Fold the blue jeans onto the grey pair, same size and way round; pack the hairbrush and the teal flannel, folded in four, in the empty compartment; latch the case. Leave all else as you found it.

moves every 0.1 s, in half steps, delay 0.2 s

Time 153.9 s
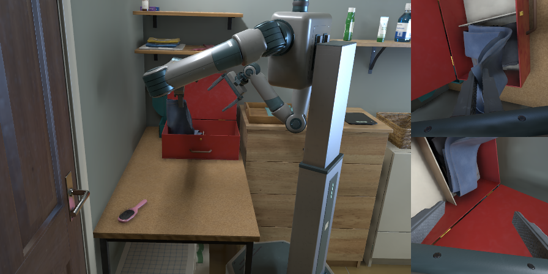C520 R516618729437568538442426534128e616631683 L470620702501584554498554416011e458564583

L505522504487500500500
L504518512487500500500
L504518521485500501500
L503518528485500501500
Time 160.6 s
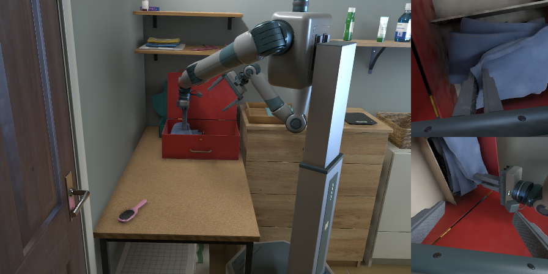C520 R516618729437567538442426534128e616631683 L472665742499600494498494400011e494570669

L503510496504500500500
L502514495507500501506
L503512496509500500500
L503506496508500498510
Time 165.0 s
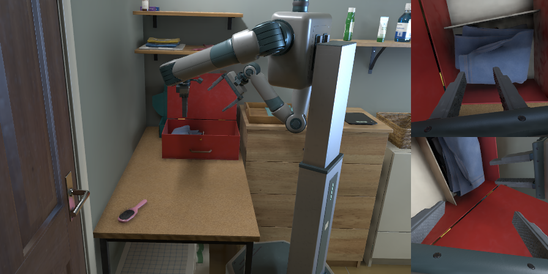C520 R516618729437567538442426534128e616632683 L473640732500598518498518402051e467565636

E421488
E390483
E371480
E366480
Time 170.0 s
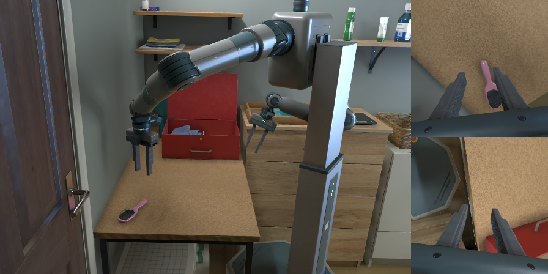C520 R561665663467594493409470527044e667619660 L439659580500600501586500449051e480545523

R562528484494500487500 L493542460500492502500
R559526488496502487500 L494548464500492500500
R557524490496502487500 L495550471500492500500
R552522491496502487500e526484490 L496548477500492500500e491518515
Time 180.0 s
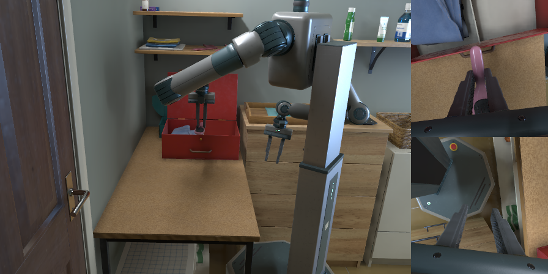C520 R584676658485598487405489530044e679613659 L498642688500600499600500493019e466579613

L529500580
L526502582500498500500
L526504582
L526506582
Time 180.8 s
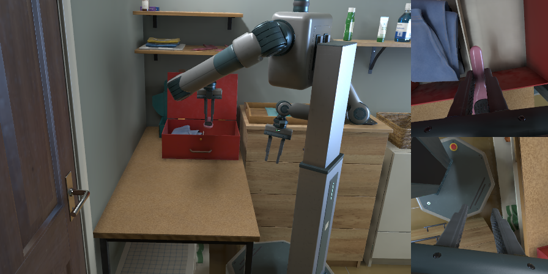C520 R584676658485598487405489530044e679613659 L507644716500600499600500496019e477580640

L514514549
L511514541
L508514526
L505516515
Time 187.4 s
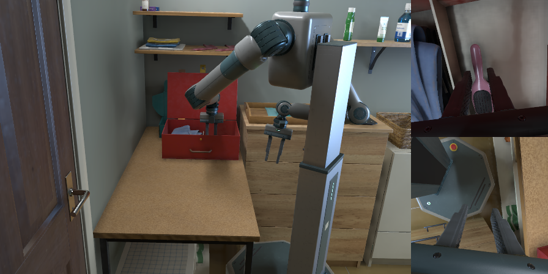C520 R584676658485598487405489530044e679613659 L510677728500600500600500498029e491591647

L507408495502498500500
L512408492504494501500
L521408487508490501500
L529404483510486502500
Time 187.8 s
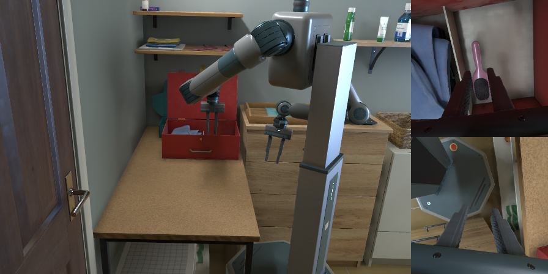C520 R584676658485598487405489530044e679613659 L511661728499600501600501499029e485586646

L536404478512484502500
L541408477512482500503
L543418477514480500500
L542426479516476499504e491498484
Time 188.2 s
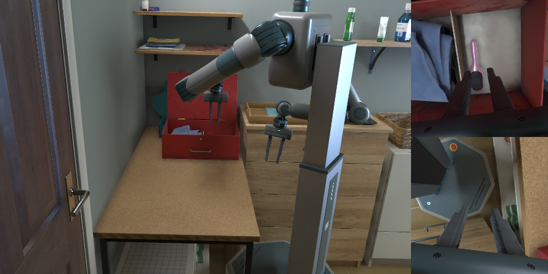C520 R584676658485598487405489530044e679613659 L516645725498600508600502507029e481584643

L544434481519472497500
L544438483521470496504
L546442484523470496500
L545446486523470496503
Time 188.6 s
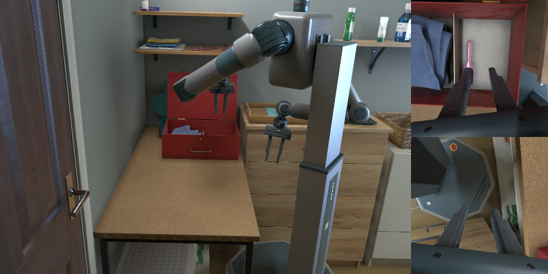C520 R584676658485598487405489530044e679613659 L523633722497598517598500521040e480584640

L545454486523470496500e509518494
L541462489519474495500e507510497
L532474491515480497500e504506501
L521484494509488497500
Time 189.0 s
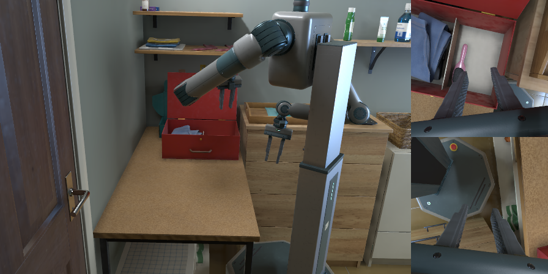C520 R584676658485598487405489530044e679613659 L530624719495595530592493538043e482588639

L511492496504494499500
L505496497
hold
hold
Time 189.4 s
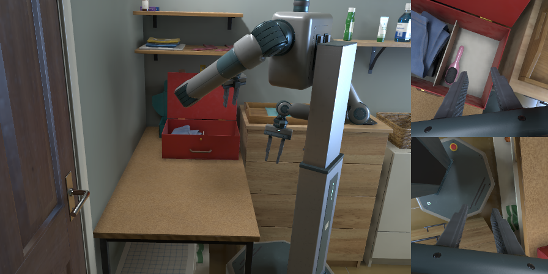C520 R584676658485598487405489530044e679613659 L533621718494594535589490544043e482588639

hold
hold
L502500498
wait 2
B500500497
B498501486
B496502471
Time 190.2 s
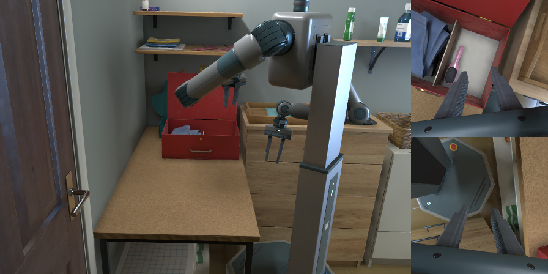C520 R584676658485598487405489531044e679613659 L534621718494594535589490544043e482588639

B494502457
B493502446
B491503436
B491504429
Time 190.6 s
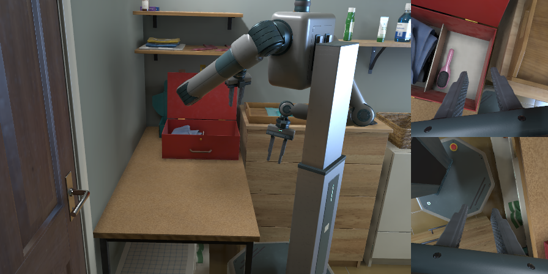C520 R588676658484598489410489541044e683613648 L545621724498594535594489533043e485588652

B490504427
B491504428
B491504432
B492504439
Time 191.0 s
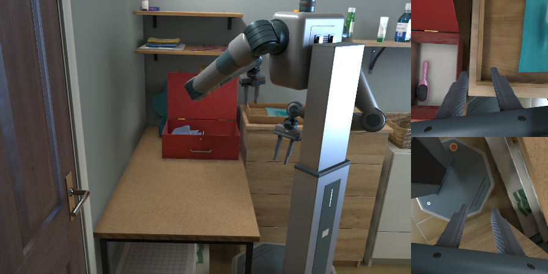C520 R597676657482598493421489560044e686613628 L569621731505594535599490512043e494588673

B493503450
B495502462
B497501477
hold
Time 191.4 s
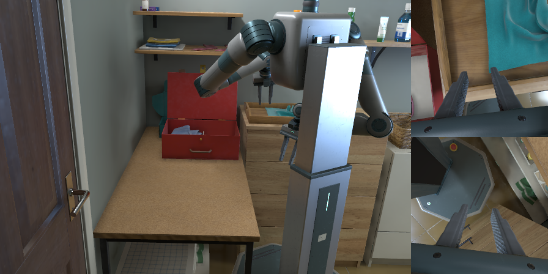C520 R602676656481598496431489571044e686613613 L586621733511594534599490497043e503588687

hold
hold
hold
hold
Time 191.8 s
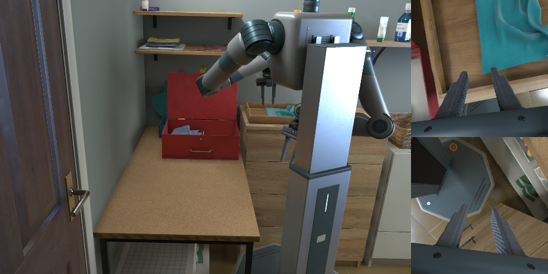C520 R602676656481598496432489572044e686613611 L587622734511594533599490495043e504588688

hold
E512502
E538505
E572510
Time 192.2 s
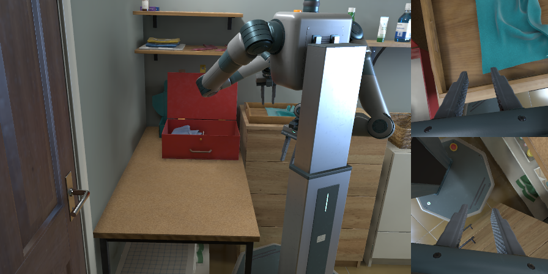C520 R602676656481598496432489572044e686613611 L587621733511594533599490495043e504588688

E603514
E622516
E624517
E608514
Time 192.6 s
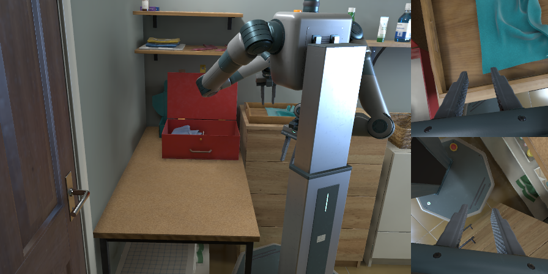C520 R602676656481598496432489572044e686613611 L587621733511594533599490496043e504588688

E577510
hold
hold
hold
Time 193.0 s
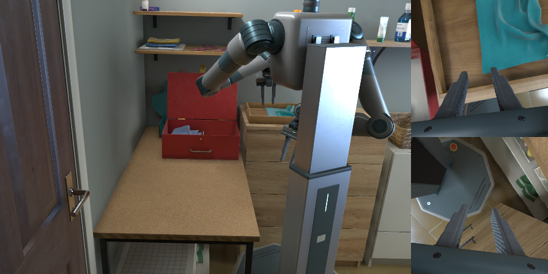C520 R602676656481598496432489572044e686613611 L587621733511594533599490495043e504588688

hold
hold
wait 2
L504502500497500501500e503490508
L511508505494500504500e506484519
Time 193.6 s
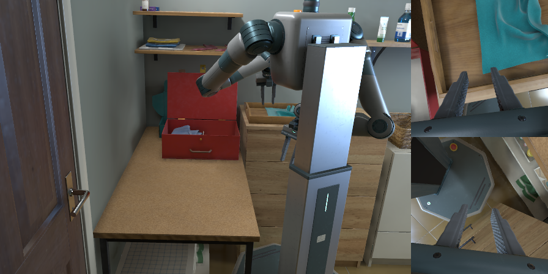C520 R602676656481598496432489572044e686613611 L587621733511594533599490495043e504588688

L522518511487502505500e521478530
L531526515480504508496e533472541
L536534518473504509500e549472546
L536540518470504512497e556466550
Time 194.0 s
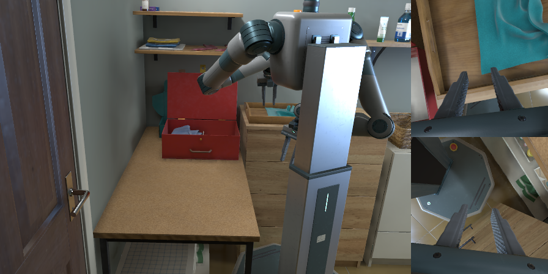C520 R602676656481598496432489572044e686613611 L590624735509596527600492495040e507585693

L533542514468504511500e558470546
L528540507468504511500e555468543
L521538502473504509500e544480528
L514536498481502506500e534492517
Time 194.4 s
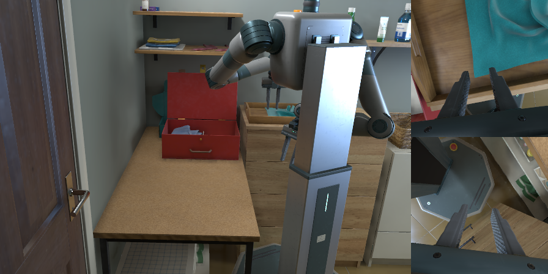C520 R602676656481598496432489572044e686613611 L596632738503600509600498494037e517580701

L508536497
L504536497
L504530497
L504526497
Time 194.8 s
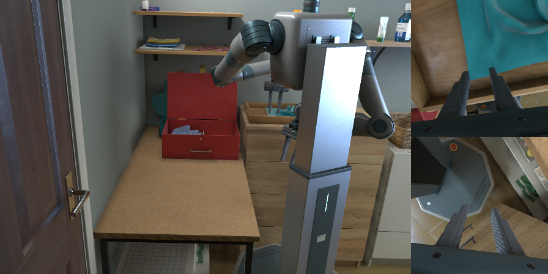C520 R602676656481598496432489572044e686613611 L598638738500600500600500493037e522580702

L501520498
L501518498
L499514497
L499510497
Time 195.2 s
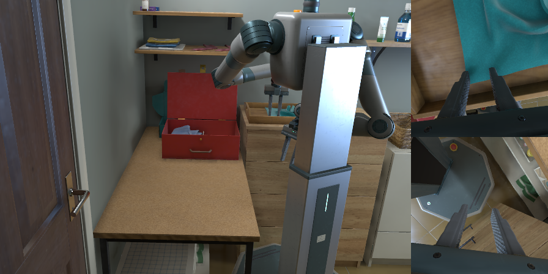C520 R602676656481598496432489572044e686613611 L598643738500600500600500493037e522582701

L499506497
hold
hold
hold
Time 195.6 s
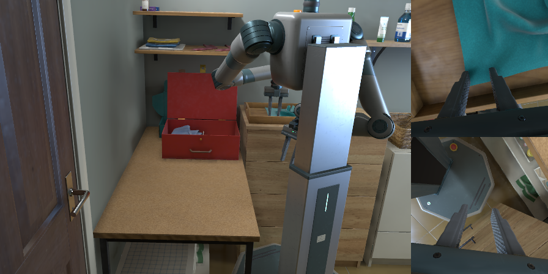C520 R602676656481598496432489572044e686613611 L598644738500600500600500493037e522582701

L501500498
hold
L501502498
L500504500
hold
L498504499500502500497
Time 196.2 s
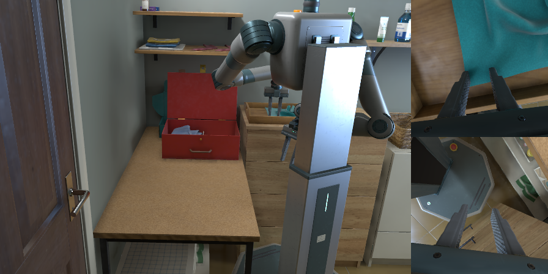C520 R602676656481598496432489572044e686613611 L598645738500600500600500493037e522583701

L499502497
L499502497500500500500
hold
hold
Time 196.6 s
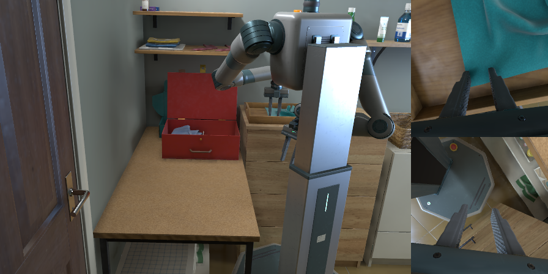C520 R602676656481598496432489572044e686613611 L598645738500600500600500493034e523583701

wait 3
L499504497
hold
hold
L499504497
hold
hold
L501504498500500500497
L504504497500500500504
L506504496
L508504497500500500495
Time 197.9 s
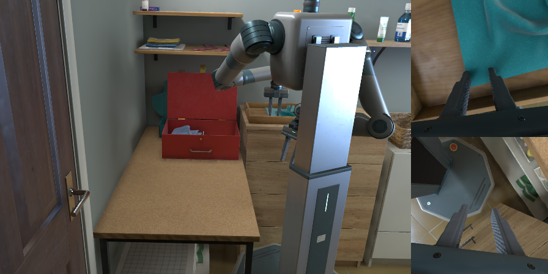C520 R602676656481598496432489572044e686613611 L598645738500600500600500493028e523583701

L511504496
L511504496500500500496
hold
L506504496499500502495
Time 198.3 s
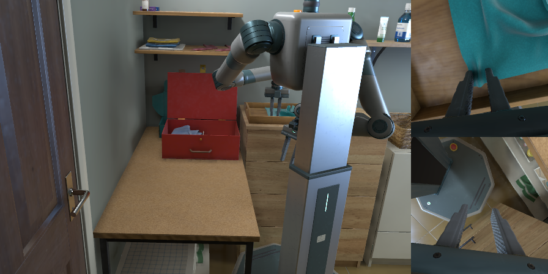C520 R602676656481598496432489572044e686613611 L599645738500600500600500492019e524583701

L506504496
hold
L504504497
hold
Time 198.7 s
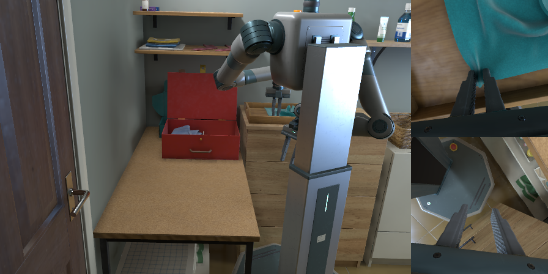C520 R602676656481598496432489572044e686613611 L600645738499600500600501492014e525583701

L504504497501500498496
hold
L504504497500500500497
hold
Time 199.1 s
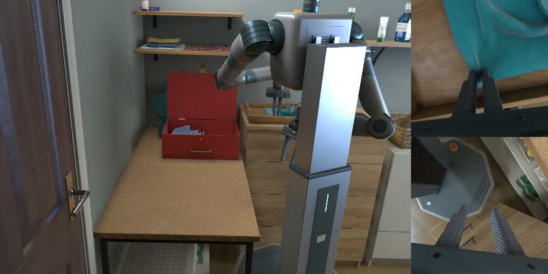C520 R602676656481598496432489572044e686613611 L601645738500600500600500492011e525583701

L501504498500500500497
hold
hold
hold
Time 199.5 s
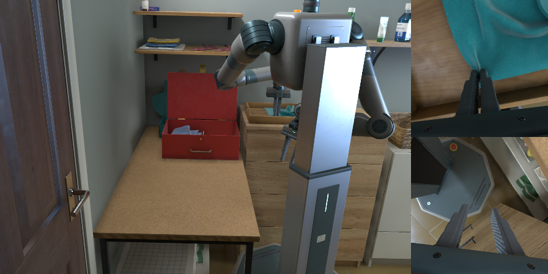C520 R602676656481598496432489572044e686613611 L601645738500600500600500492005e525583701

hold
L502504496500500500490
hold
hold
hold
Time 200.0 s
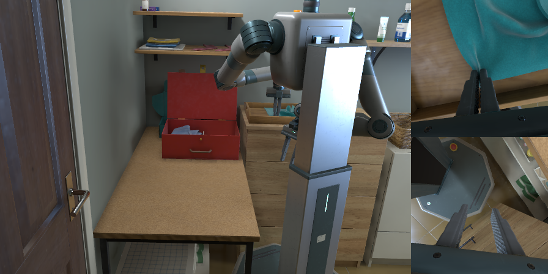C520 R602676656481598496432489572044e686613611 L601645738500600500600500492004e525583701

hold
L501502498
L501496498501500498500
L501488498
L501478498502500496500
L501464498503502495500
L503454499502502492500
L503444499503502490500
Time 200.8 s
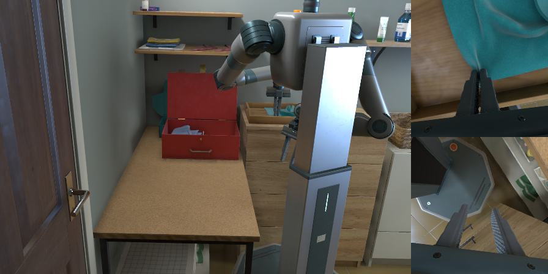C520 R602676656481598496432489572044e686613611 L601643738501600501600499492004e524582701

L503438499504502488500
L503432499505502489500
L503430499505504489500
L501428498503504490500e479472510
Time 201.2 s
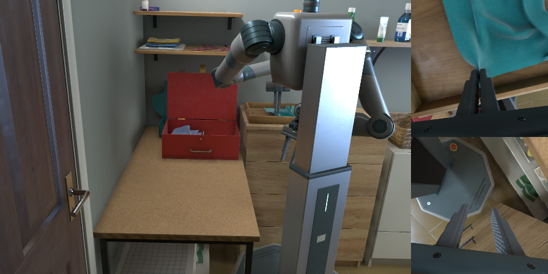C520 R602676656481598496432489572044e686613611 L602634738507600503599493491004e521580702

L501428498504504488500e476470508
L503424499508506484500
L505420498515510478500
L504416495520512474500
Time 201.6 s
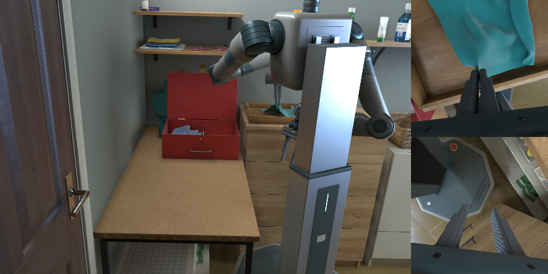C520 R602676656481598496432489572044e686613611 L602622739513599505599487489004e517575703

L504414491522514473500
L504410488522514473500
L504410487520514472500
L503412486520514472500
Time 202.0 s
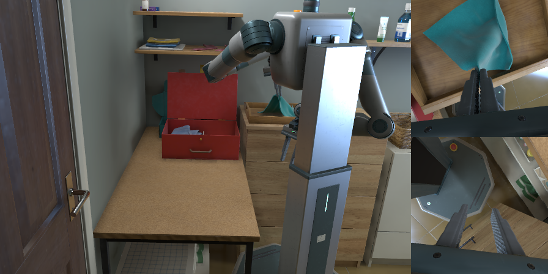C520 R602676656481598496432489572044e686613611 L603608738528595515595475480004e509573701

L503414484520514472500
L499418479523512476500
L499420475527512477500
L496422467530512479500
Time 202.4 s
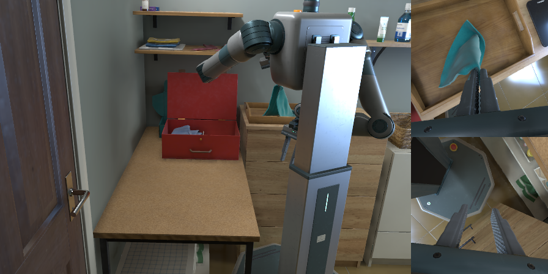C520 R602676656481598496432489572044e686613611 L603593736544587523588464469004e501573697

L494424462531512482500
L493430456529510481500
L493436456527510482500
L493448459523508485500
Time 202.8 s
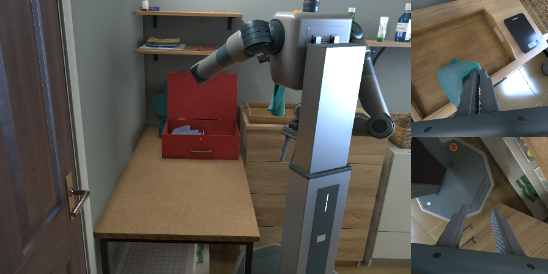C520 R602676656481598496432489572044e686613611 L602580731555576534581460457004e494574693

L494458466519508489500
L497470474512506493500
L498480481509504495500
L501488489
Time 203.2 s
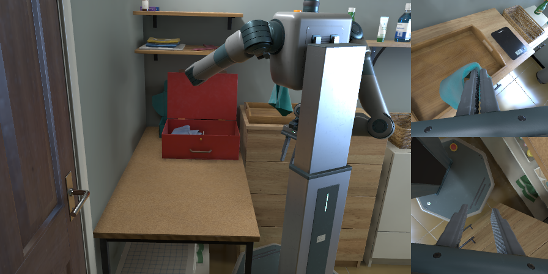C520 R602676656481598496432489572044e686613611 L601571724563566541575460448004e490575688

hold
hold
hold
hold
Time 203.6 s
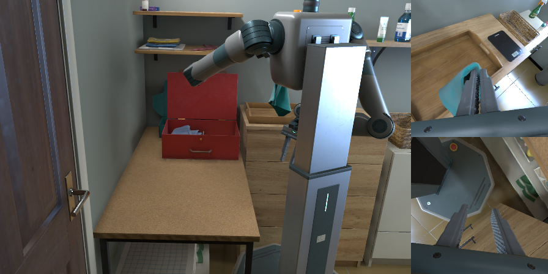C520 R602676656481598496432489572044e686613611 L601569723565564542574460446004e489575688

L501500498501502498500
hold
hold
hold
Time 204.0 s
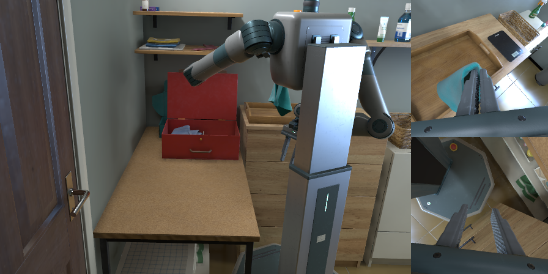C520 R602676656481598496432489572044e686613611 L601569723565564541574460446004e489575687

hold
B500500502
B500499509
B501499521
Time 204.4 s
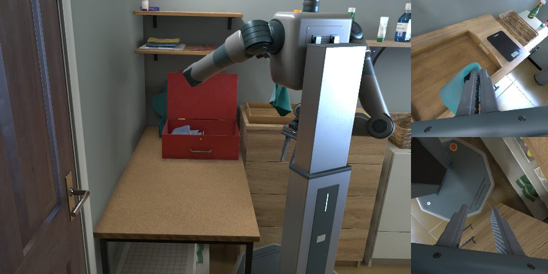C520 R602676656481598496432489572044e686613611 L600570723565564541574460445004e488576687

B501498534
B502498545
B502497554
B502497563
